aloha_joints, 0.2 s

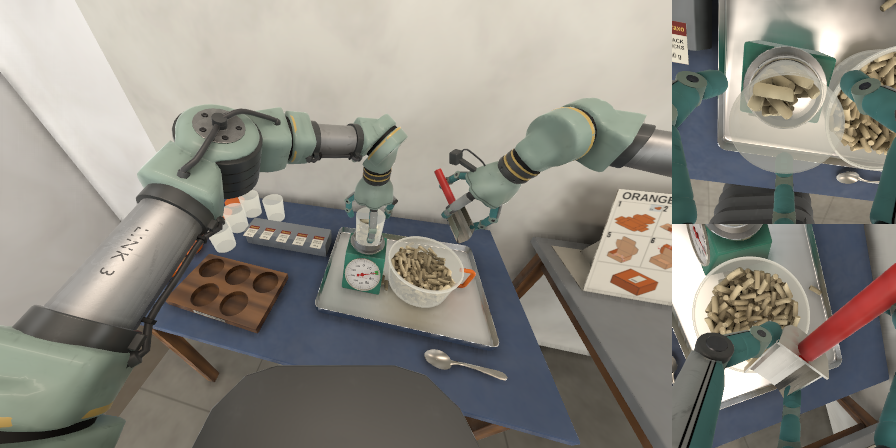R joints 121 59 -111 107 -98 74 -98, 534 -273 1046, 36 30 -89, 55 -83 -6, 88, tips 0 -11 147, 67 41 145, -54 42 145. L joints 109 -7 -111 62 -97 88 -24, 579 -93 979, 17 -1 -99, 44 -89 9, 96, tips 0 56 147, 49 -28 147, -49 -28 147. Torso joints 324. Base. Head 0 40. Camera 111 -3 1368, 76 0 -65, 0 -100 0
[1.894, -0.116, -1.935, 1.089, -1.701, 1.540, -0.422, 0.68, 0.000, 0.056, 0.147, 0.049, -0.028, 0.147, -0.049, -0.028, 0.147, 2.105, 1.035, -1.944, 1.866, -1.702, 1.297, -1.711, 0.62, 0.000, -0.011, 0.147, 0.067, 0.041, 0.145, -0.054, 0.042, 0.145, 0.324, 0.000, 0.000, 0.000, 0.000, 0.699]

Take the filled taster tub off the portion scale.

[1.894, -0.116, -1.935, 1.089, -1.701, 1.540, -0.421, 0.53, 0.000, 0.043, 0.147, 0.038, -0.022, 0.147, -0.039, -0.022, 0.147, 2.105, 1.036, -1.944, 1.866, -1.703, 1.297, -1.711, 0.52, 0.000, 0.012, 0.133, 0.066, 0.031, 0.146, -0.048, 0.021, 0.147, 0.324, 0.000, 0.000, 0.000, 0.001, 0.699]
